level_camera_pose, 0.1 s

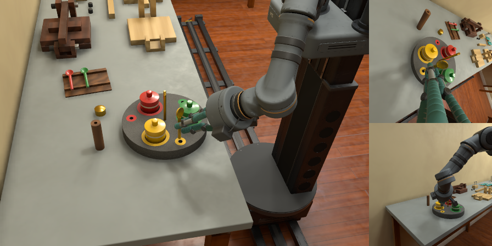R 18 664 705, -61 68 40, -51 -73 46, 12. Base. Camera 1647, 2 68 73, 100 -3 0
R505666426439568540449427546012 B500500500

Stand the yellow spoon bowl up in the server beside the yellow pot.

R505667426438567540450426545008
